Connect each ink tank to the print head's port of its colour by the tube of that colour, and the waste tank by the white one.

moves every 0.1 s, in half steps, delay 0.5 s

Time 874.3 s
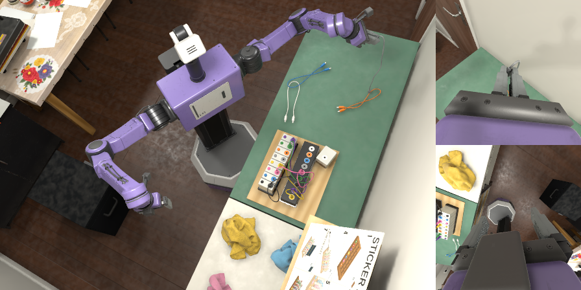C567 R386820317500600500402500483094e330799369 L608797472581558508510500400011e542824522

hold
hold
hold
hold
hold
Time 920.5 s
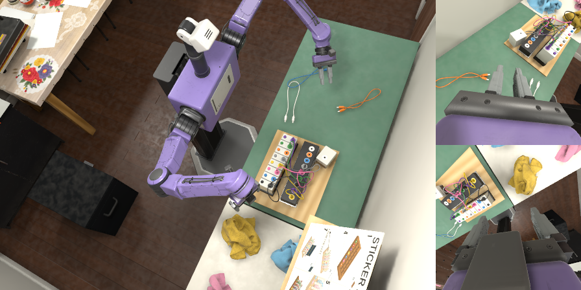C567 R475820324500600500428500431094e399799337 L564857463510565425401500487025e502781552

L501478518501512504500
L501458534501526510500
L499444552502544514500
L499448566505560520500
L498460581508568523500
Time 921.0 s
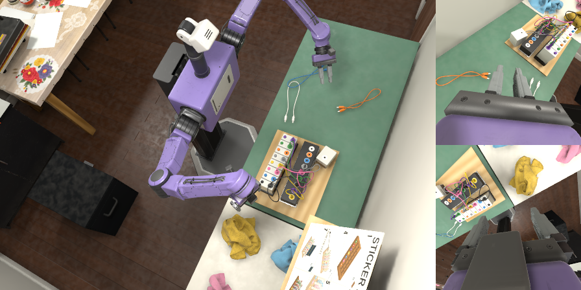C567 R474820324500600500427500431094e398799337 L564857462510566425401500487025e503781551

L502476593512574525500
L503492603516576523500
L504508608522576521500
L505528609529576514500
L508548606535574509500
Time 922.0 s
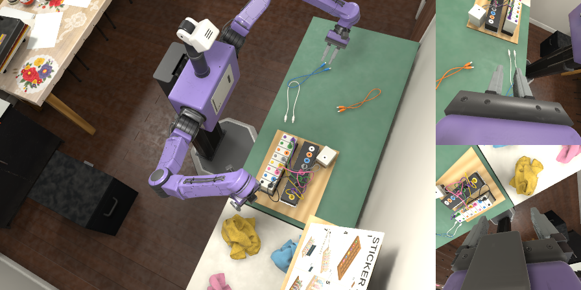C567 R474820324500600500427500431094e398799337 L565849488450570449416477550025e517790542

L519594550540548446500
L522588542534544439500
L524584535530542435500
L524578529523542430500
L526572525517540430500e469474528
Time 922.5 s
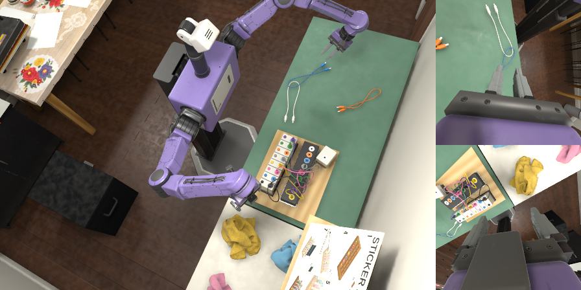C567 R474820324500600500427500431094e398799337 L567865503446584493438466571025e521792533

L525566518511542430500e469476528
L525564515507542428500e474478522
L524560511504542428500e478478509
L522558507500544429500e486482499
L520558504498544433500e497500506
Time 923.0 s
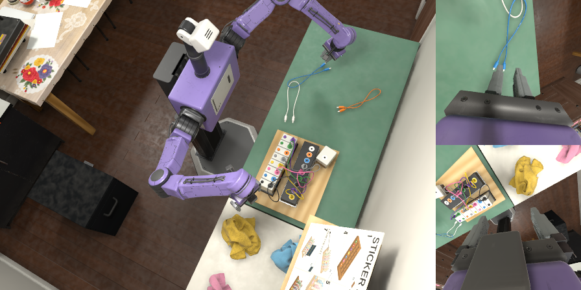C567 R474820324500600500427500431094e398799337 L571883511489596524447474581025e517787537

L515560502495544439500
L510556499493536454500
L506550500493524469500
L504536502
L503526503
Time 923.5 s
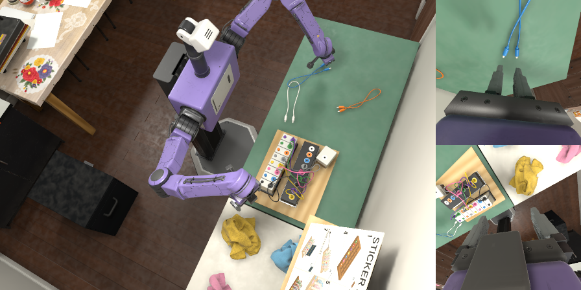C567 R474820324500600500427500431094e398799337 L576893514534591526460489591025e513783539

L501514501500502494500
hold
hold
L501500501500500500500
L501500501
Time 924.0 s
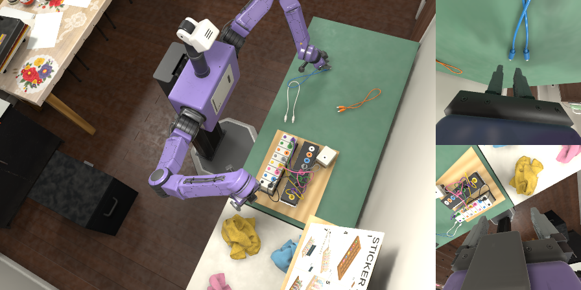C567 R474820324500600500427500431094e398799337 L578903514559580514477500597025e515791545

hold
hold
hold
Le496520528
Le488544560
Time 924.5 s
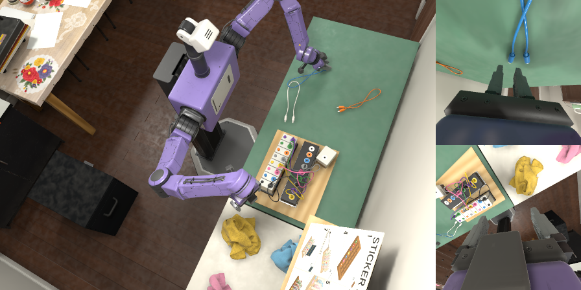C567 R474820324500600500427500431094e398799337 L578904514560579514477500597025e516792546

L500500500e481572588
Le473590598
Le471600592
L500500500e467606585
Le464606574
Le466600558
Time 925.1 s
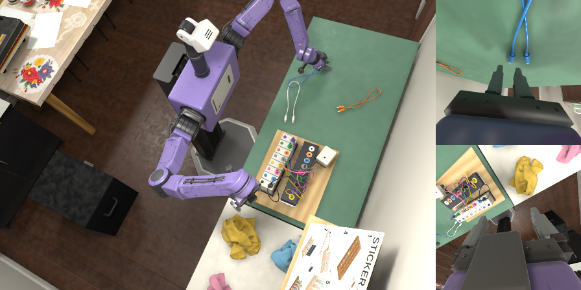C567 R474820323500600500427500431094e398799337 L578904514560579514477500597025e515796552

Le470588544
Le473572536
hold
hold
L500500503
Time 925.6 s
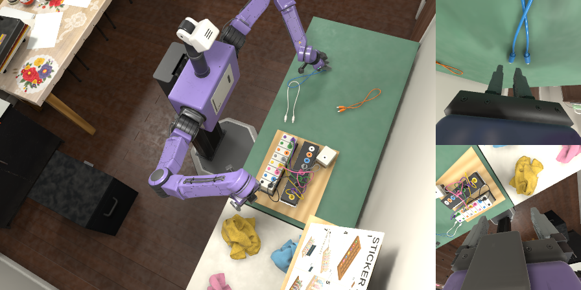C567 R474820324500600500427500431094e398799337 L578904514560579514477500597025e509815567

hold
hold
hold
L499516501500500500497
L499532501
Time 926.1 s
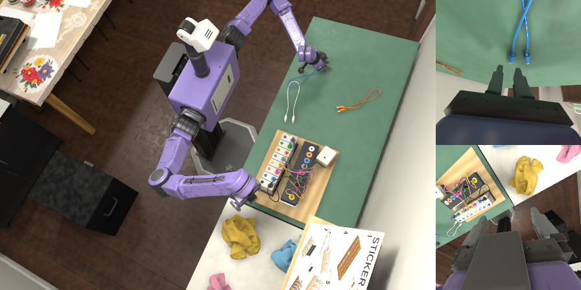C567 R474820324500600500427500431094e398799337 L578904514560579514477500597025e506824571

L497544503500498500500
L497546503
L497538503
L499528501
L497516500
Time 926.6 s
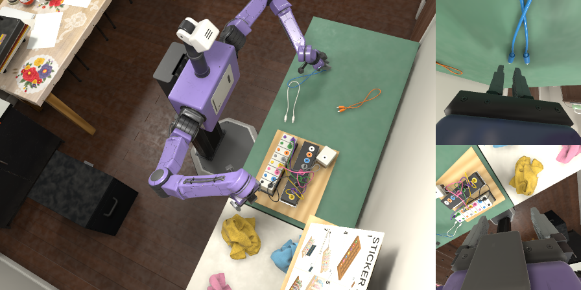C567 R474820324500600500427500431094e398799337 L578905515560579514477500597022e506824571

L499508499
hold
L500504500500500500500
hold
L500504500500500500478
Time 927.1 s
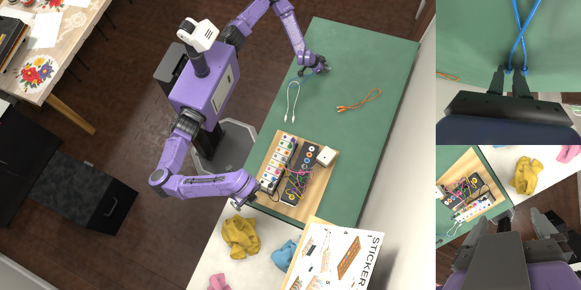C567 R474820324500600500427500431094e398799337 L577912515560579515476500597022e510822568

hold
hold
L500504500
hold
hold
L500474500
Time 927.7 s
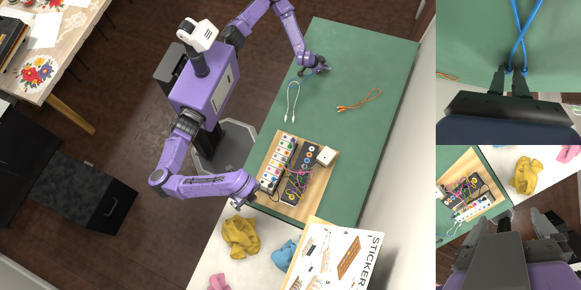C567 R473820324500600500427500431094e398799337 L577912515560578515476500597011e510822568

L500440500
L503390503
L501356504
L501334507
L502324511
L505320514
L505320517
L505318517
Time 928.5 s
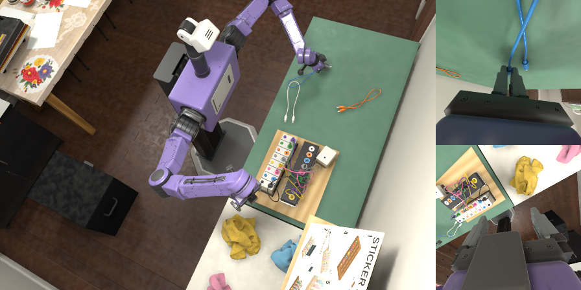C567 R474820324500600500427500431094e398799337 L577903515560579515476500597011e503826573

L503318519
L505318520
L505316520
L505318520500498503500
L503318519500496508500e526412476
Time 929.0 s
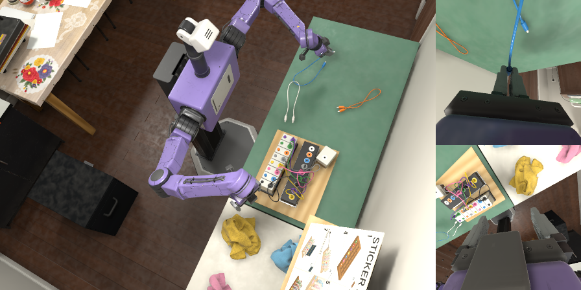C567 R474820324500600500427500431094e398799337 L578871517560579514476500597011e496832577

L501320518496492517500e530396464
L498322515493490525500e536390451
L498322513490488531500e529376440
L498324513489488532500e523366427
L495324513487488533500e511356414
